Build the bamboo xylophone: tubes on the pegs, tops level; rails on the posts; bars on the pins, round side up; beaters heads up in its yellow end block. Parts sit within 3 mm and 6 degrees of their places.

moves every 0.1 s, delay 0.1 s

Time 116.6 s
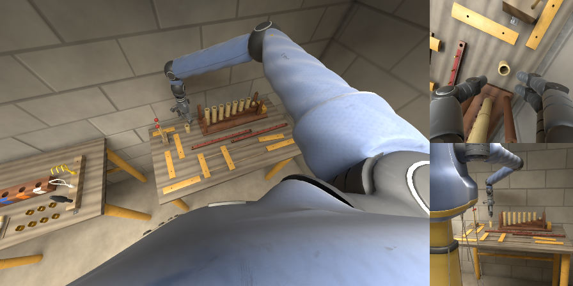C558 R447692414500600500436500577057t500459677i515539678m485539678e541560389 E484558

R499509499
R499504499
R499502499
hold
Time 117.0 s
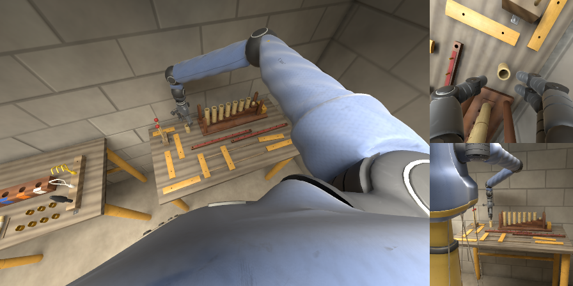C558 R446696414500600500436500577057t500459677i515539678m485539678e540562389 E484558

hold
hold
R498509499t500505500i500495500m500495500
R497520500e487513498
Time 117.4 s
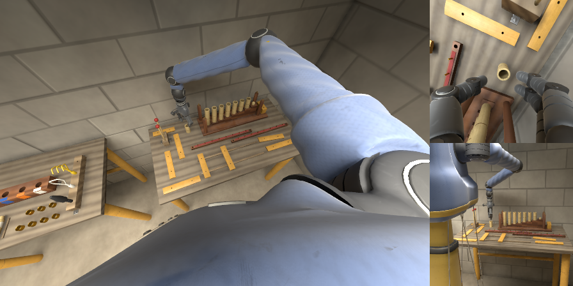C558 R446697415500600500436500577056t500460677i515539678m485539678e540563389 E484558

R498528500t500505500i500495500m500495500
R499527500t500504499i500497499m500497499
R500520498t500501500i500499500m500499500
R500509499i500499500
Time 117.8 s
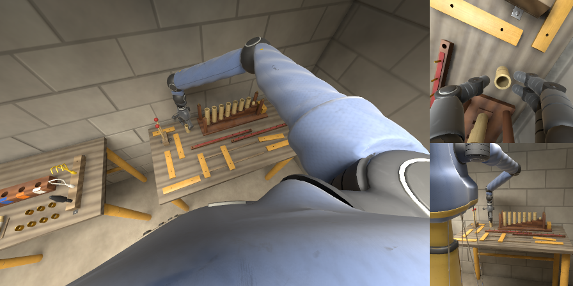C558 R446708415500600500436500577046t500465676i515534678m485534678e537569387 E484558

R500503498
hold
hold
hold
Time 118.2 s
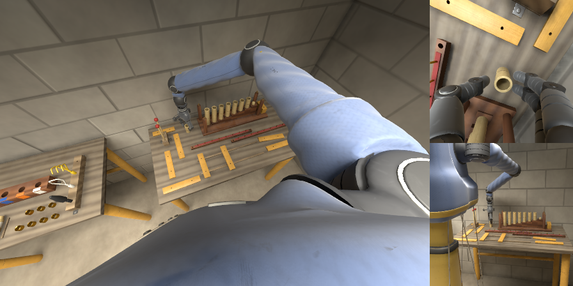C558 R445709415500600500436500577046t500465677i515534678m485534678e537570387 E484558

Rt500505500i500495500m500495500
hold
Rt500505500i500495500m500495500
Rt500505500i500495500m500495500
Rt500505500i500495500m500495500
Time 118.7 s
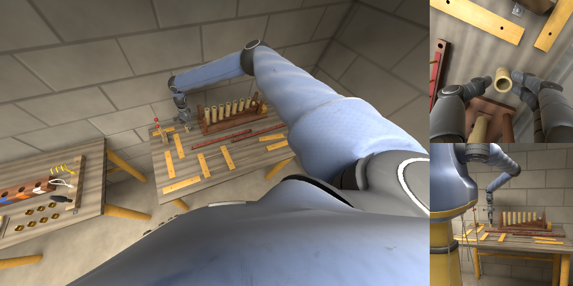C558 R445709415500600500436500577035t500471676i515528678m485529678e537570387 E484558

Rt500505500i500495500m500495500
Rt500505500i500495500m500495500
Rt500499500i500499500m500495500
Rt500503499i500497499m500497499
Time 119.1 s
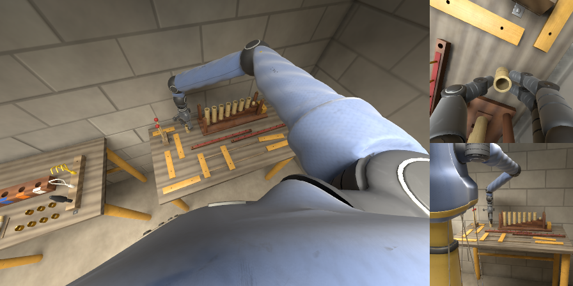C558 R445709415500600500436500577028t500474677i515524678m485524679e537570387 E484558

Rt500509497i500493498m500494498
Rt500515495i500490497m500491497
Rt500515494i500490496m500490496
Rt500515495i500489496m500489496
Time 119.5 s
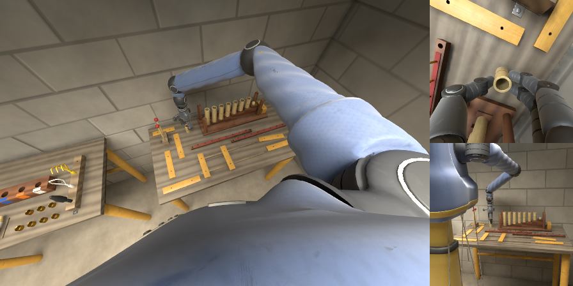C558 R445709415500600500436500577025t500476676i515523678m485524678e537570387 E484558

hold
hold
R499490499
R500481499
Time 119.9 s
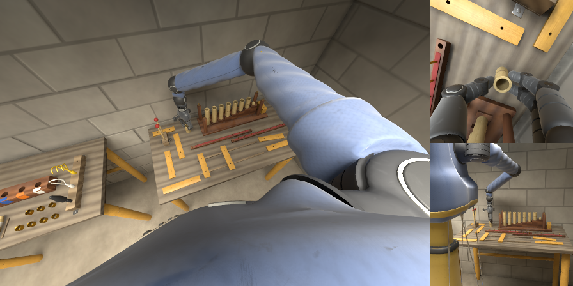C558 R445708415500600500436500577025t500476676i515523678m485524678e537569387 E484558

R502470500e503482504
R506462501
R513454504500501500500
R521452506499502500500
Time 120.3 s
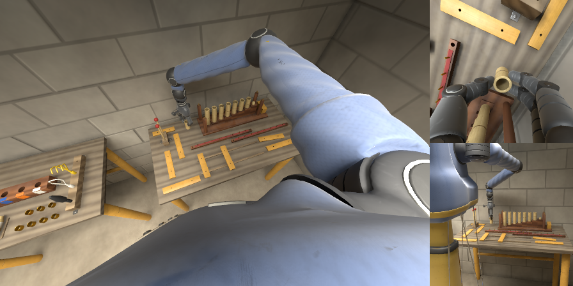C558 R448693416499600501436499577025t500476676i515523678m485524678e544559389 E484558

R528453510499502499500e527471503
R530454512e527471502
R531455512500502499500
R532455513e531475500
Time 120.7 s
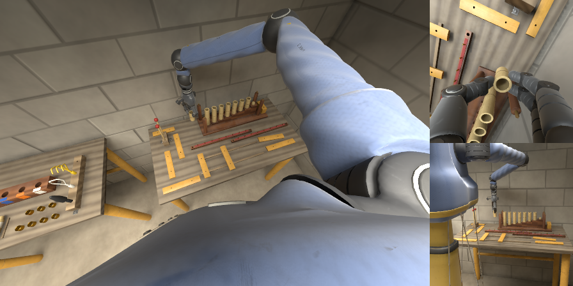C558 R461673421500600501438499579025t500476676i515523678m485524678e557547390 E484558

R533456514499502500500e528464498
R536458515499502500500e527457496
R540464516500502499500e528469495
R544472515500502499500e532484494
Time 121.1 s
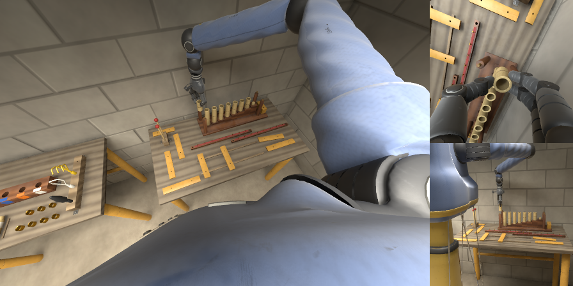C558 R477657428500600501440499580025t500476676i515523678m485524678e571532389 E484558

R548479517e536490493
R551485517500502500500e536493492
R552490517e536495491
R553493517500502500500e533498491
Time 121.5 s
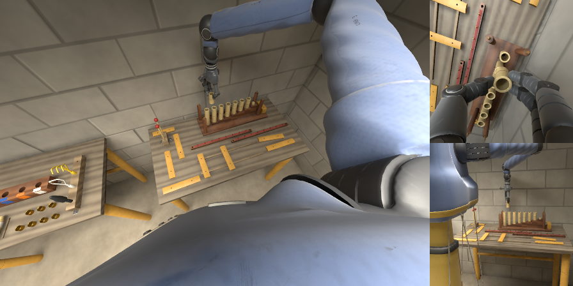C558 R498650436499600501442499582025t500476676i515523678m485524678e588527384 E484558

R552494517500502499500e532498490
R552495517500502499500e530501490
R552497517500502499500e529503490
R552499517500502500500e527503490
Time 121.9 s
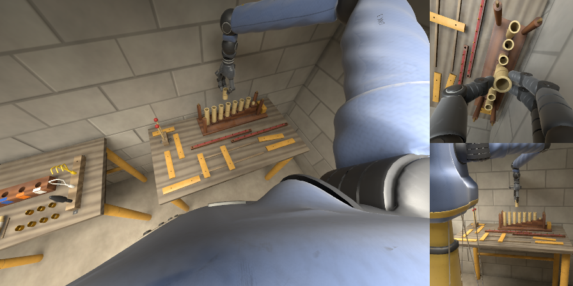C558 R521649444500600500445499583025t500476676i515523678m485524678e602526380 E484558

R552500517500502500500e525503490
R553501517500502499500e523503490
R552502517501502499500e519505492
R551504518e518506492
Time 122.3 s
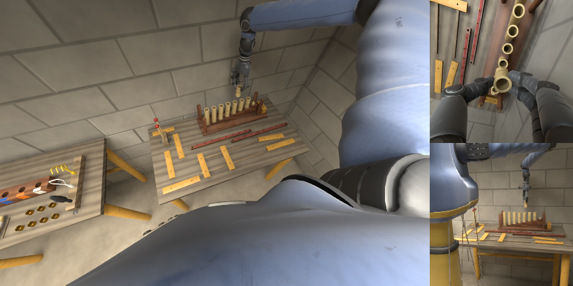C558 R543650452499600500447500585025t500476676i515523678m485524678e613527375 E484558

R551508517501502500500e516509493
R550512516e513514495
R543518514500501499500e508520498
R536524512500501499500e504522500
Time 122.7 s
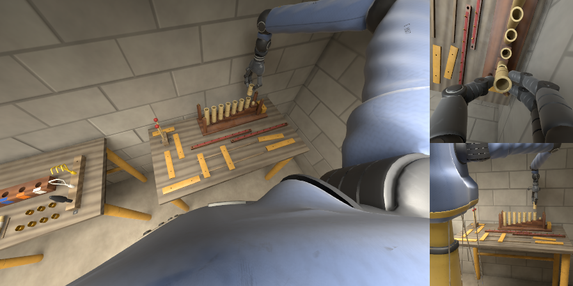C558 R564656459499600500449500586025t500476676i515523678m485524678e619532372 E484558

R525530508e500523502
R516531505501501499500e495521504
R508528502e492518505
R503523500501500500500e495516504
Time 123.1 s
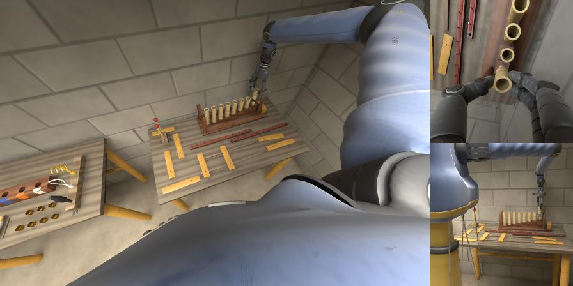C558 R573669462500600500450500587025t500476676i515523678m485524678e619539372 E484558

R500515499e495513503
R500509498e495510503
R499503499e495506503
hold
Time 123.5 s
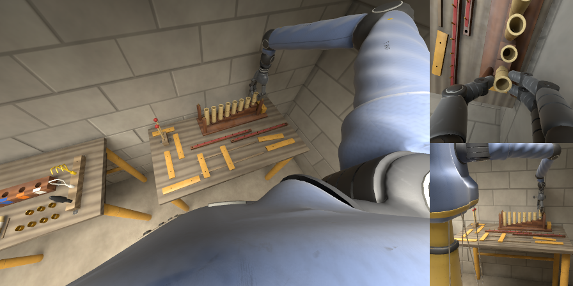C558 R573675462500600500450499586025t500476676i515523678m485524678e618542373 E484558

R499499498
hold
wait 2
R498500499
R498503499499500500500
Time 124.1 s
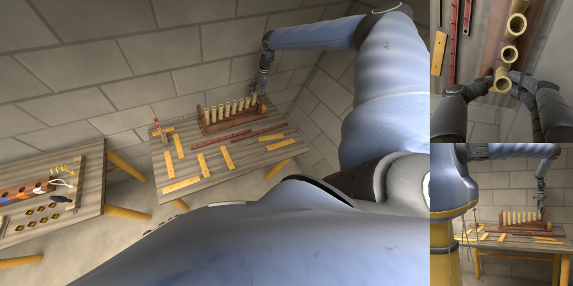C558 R573676462500600501450499586025t500476676i515523678m485524678e618542373 E484558

R498505498
R499505498
R499506498
R499507499
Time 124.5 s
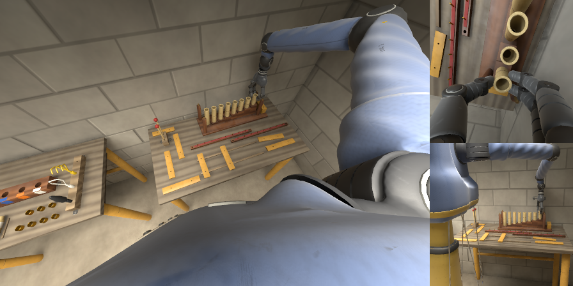C558 R573679462499600499450500586025t500476676i515523678m485524678e617544374 E484558

R500507499
R500506498
R499503498
hold
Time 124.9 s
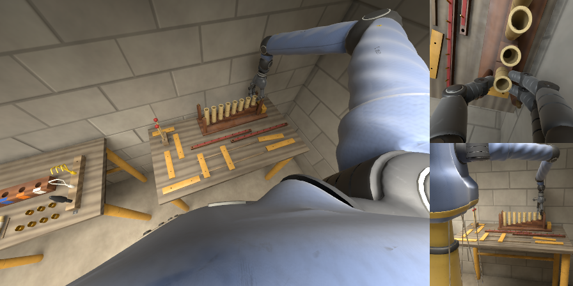C558 R573682462499600499450500586025t500476676i515523678m485523678e616546374 E484558

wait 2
Rt500507498i500494499m500494499
Rt500501500i500499500m500499500
Rt500499500i500502500m500502500
Rt500497500i500503500m500503500
Rt500496500i500504500m500504500
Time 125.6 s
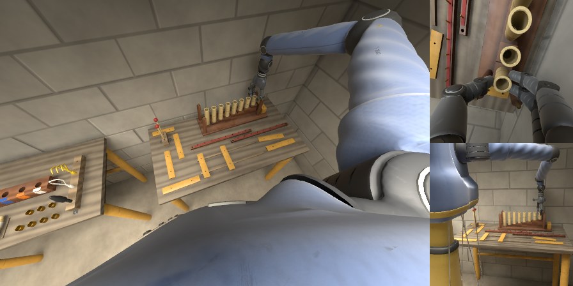C558 R573682462499600500450500586029t500474677i515525678m485526678e616546374 E484558

Rt500492500i500508500m500508500
Rt500493500
hold
hold
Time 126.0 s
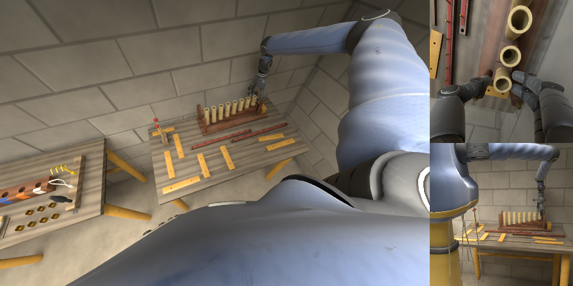C558 R573682462499600500450500586044t500466677i515533678m485533678e616546374 E484558

Rt500499500
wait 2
R499491498
R499483498
R501479496
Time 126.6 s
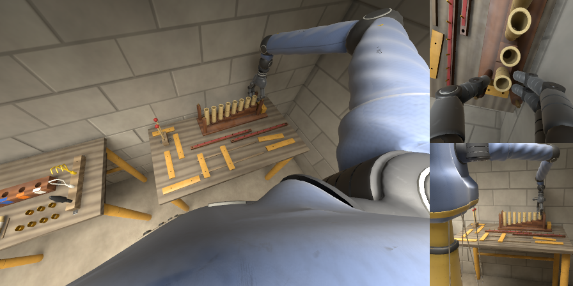C558 R572679462499600500450500586045t500465677i515533678m485533678e617544373 E484558

R503479491e505490497
R507482478500501500500e518489490
R511487465500502500500
R516496456500503500500
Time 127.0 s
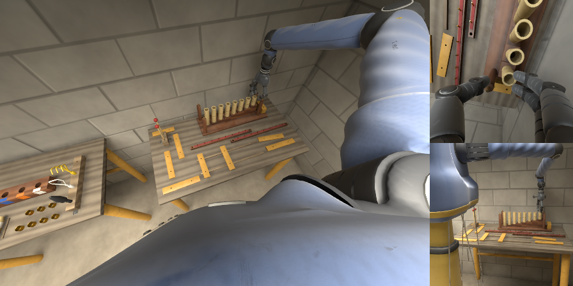C558 R576672454500600500451500587045t500465677i515533678m485533678e627540368 E484558

R517504453500505500500
R519513453499506500500
R519520454499506500500
R518526456499506500500e525510480
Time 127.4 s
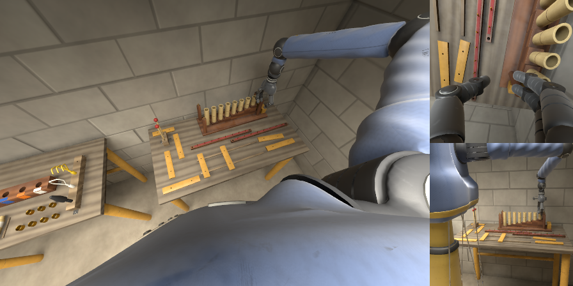C558 R584678435500600500458500591045t500465677i515533678m485533678e642543356 E484558

R516528460500506500500e520509482
R515532465500505500500e516515485
R514536469500504500500e512517488
R511535475e506517494
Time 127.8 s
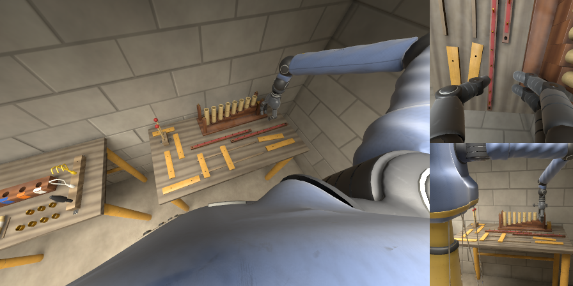C558 R590692420500600501465500594045t500465677i515533678m485533678e650548349 E484558

R508532480e504515495
R504525488e500512499
R501518493
R500512497
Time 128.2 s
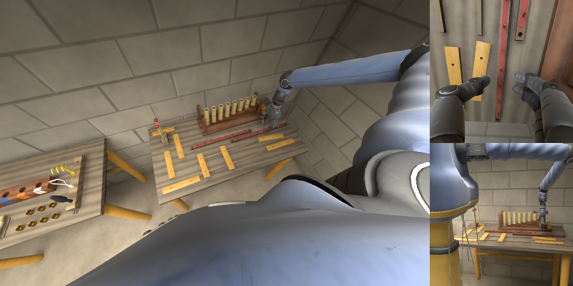C558 R593704414500600500466500594045t500465677i515533678m485533678e650553348 E484558

R500507499
R500504498
R499501498
R499499499
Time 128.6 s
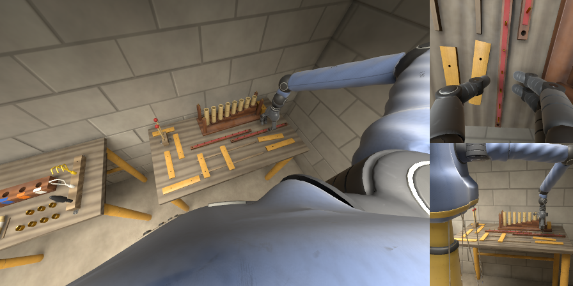C558 R593707414500600500466500594045t500465677i515533678m485533678e650554349 E484558

hold
hold
R497504499t500505500i500495500m500495500
R495510499500501500500
R496514499t500505500i500495500m500495500
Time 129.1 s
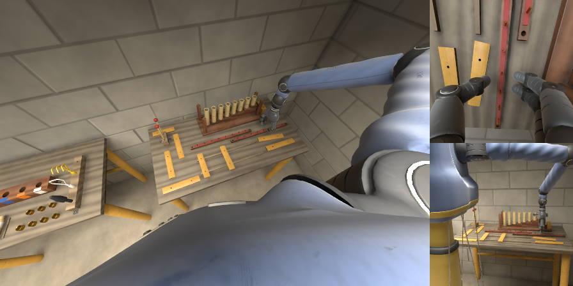C558 R592710414500600500466500594039t500469677i515530678m485530678e649555350 E484558

R498516499500500500500t500503499m500497499
R499520498t500501500i500499500m500499500e491511507
R499521499m500499500e489511509
R500517499
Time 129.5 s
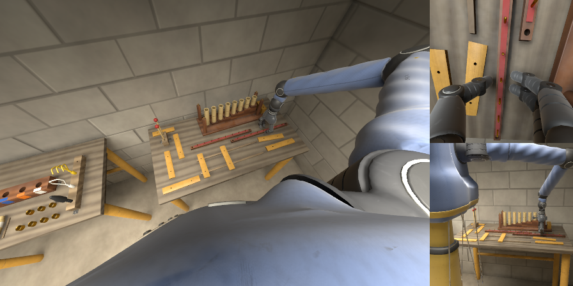C558 R592719414500600500466500594034t500471676i515528678m485528678e645559353 E484558

R499509499
hold
hold
R500499498t500504500i500496500m500496500
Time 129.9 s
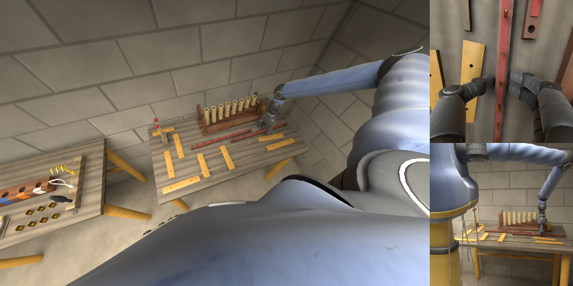C558 R591721414500600500466500594034t500471676i515528678m485527678e644560353 E484558

Rt500505500m500495500
Ri500495500
Rt500505500i500495500m500495500
Rt500505500i500495500m500495500
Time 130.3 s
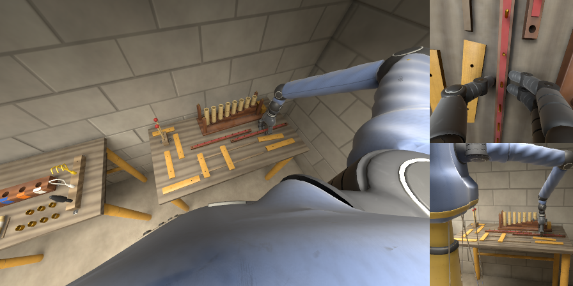C558 R592721414500600500466500594025t500475677i515523678m485522678e644560353 E484558

Rt500505500i500495500m500495500
Rt500505500i500495500m500500501
Rt500501500i500499500m500499500
Rt500511496i500493497m500492497
Rt500521490i500485493m500483493
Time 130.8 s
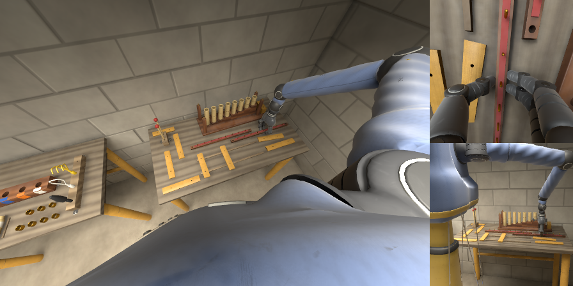C558 R592721414500600500466500594019t500478677i515519678m485519678e644560354 E484558

Rt500529486i500479491m500478491
Rt500527487m500479491
Rm500479491
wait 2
R499490499
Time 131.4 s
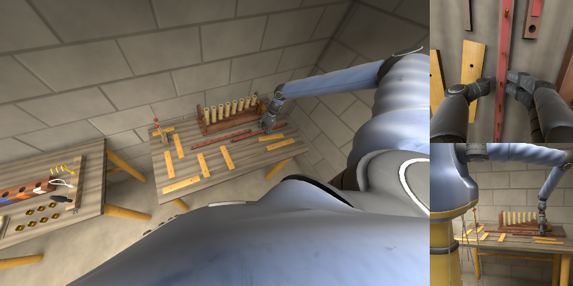C558 R592721414500600500466500594015t500480676i515518677m485518677e644560353 E484558

R499481499
R497470501
R494462503
R487455507e500482502
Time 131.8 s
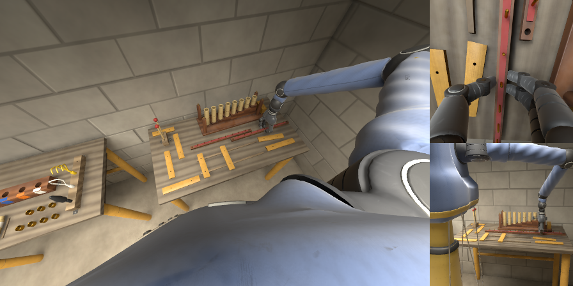C558 R591713414500600500466500594015t500480676i515518677m485518677e648556350 E484558

R479453513500501500500e494482507
R473454518e487484514
R469456520e483486517
R467459521500501500500e481488518
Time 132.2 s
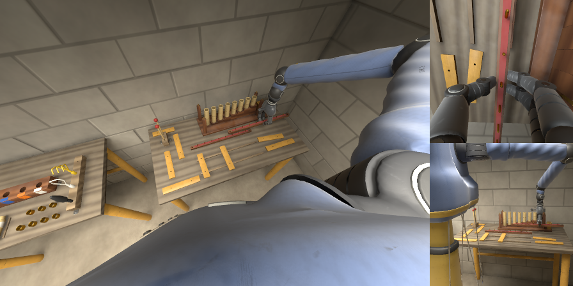C558 R582693421500600501467499594015t500480676i515518677m485518677e644547355 E484558

R466459523
R465462524
R464464525500501500500
R463468527
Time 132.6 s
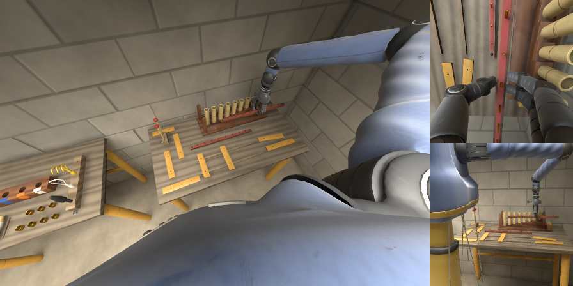C558 R568678432500600501468499595015t500480676i515518677m485518677e635542362 E484558

R462474529e464489525
R459481532e458491527
R457487533501501500500e454497527
R458495531
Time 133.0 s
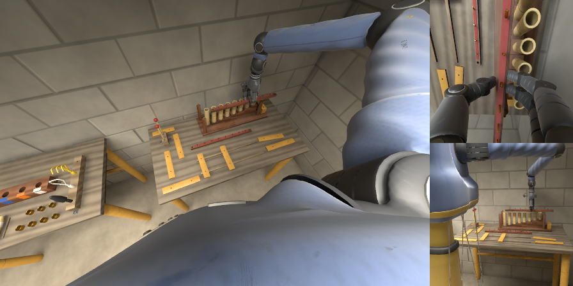C558 R551669445500600501469499595015t500480676i515518677m485518677e618539373 E484558

R459498531
R463499527
R469498523
R477499516
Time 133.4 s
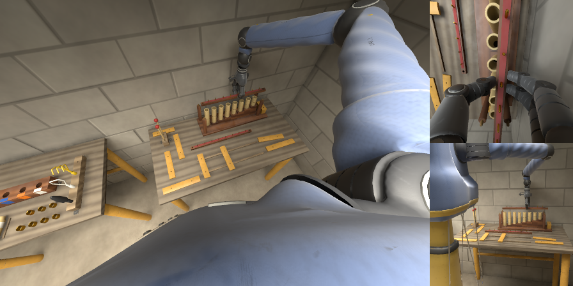C558 R535670458500600501470499595015t500480676i515518677m485518677e600542381 E484558

R485501509
R493503503e487503504
R498504500
R499503499
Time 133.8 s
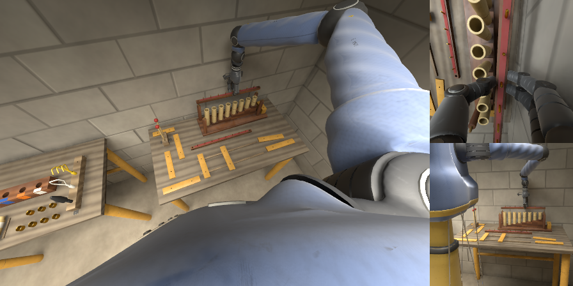C558 R530671462500600501470499595015t500480676i515518677m485518677e595542383 E484558

hold
R499499498
hold
hold
R500500498500500501500
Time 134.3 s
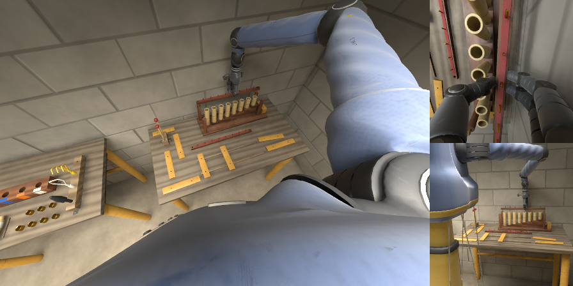C558 R530672462500600502470498595015t500480676i515518677m485518677e595543383 E484558

R500502498500501502500
R500502498500501502500
R499500498
hold
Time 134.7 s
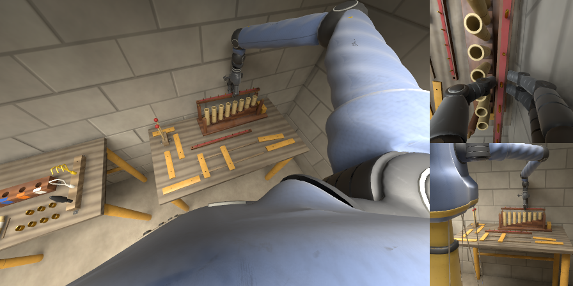C558 R530673462498600501471498596015t500480676i515518677m485518677e596544383 E484558

Ri500479491
hold
hold
R500501499
R499504499
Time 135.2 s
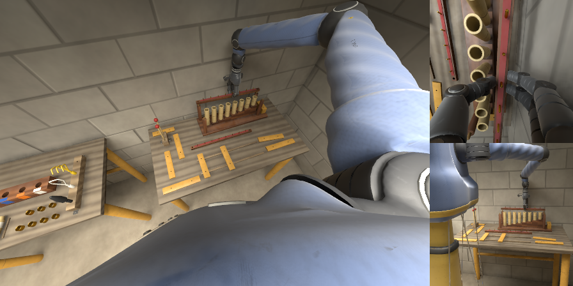C558 R530674462498600502471498596015t500480676i515518677m485518677e596544383 E484558

R499505498
R499504498
R500502499
R499500499
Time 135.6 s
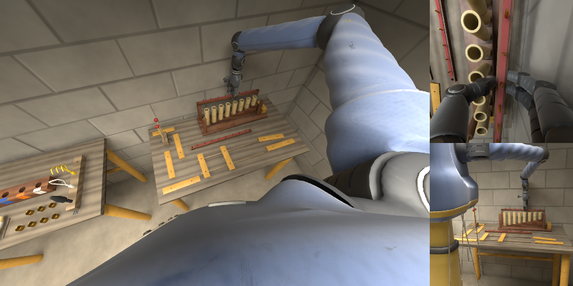C558 R530677462498600501471498596015t500480676i515518677m485518677e596546383 E484558

hold
hold
hold
R500500498
R500503498
